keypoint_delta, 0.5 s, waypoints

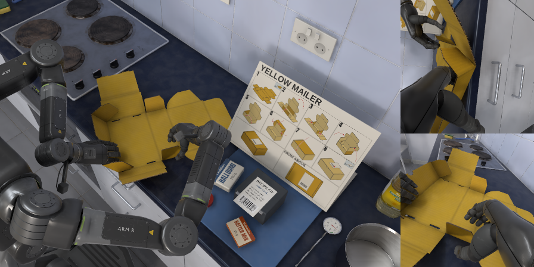R -75 1045 736, -40 91 -10, -32 -4 95, 58, tips 15 11 124, 21 83 125, 4 83 125, -12 84 122, -28 86 109. L -330 1079 709, -13 86 48, -99 -7 -15, 96, tips 15 12 123, 21 -106 124, 4 -106 125, -13 -107 122, -28 -105 102. Base. Camera 1108, 1 80 61, 100 -1 0

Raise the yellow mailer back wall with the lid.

R502501495494499506501499498t500503500i500497500m500497500r500497500l500498500 L500500500t501500500m500499500r500500500l500500500 B500500500
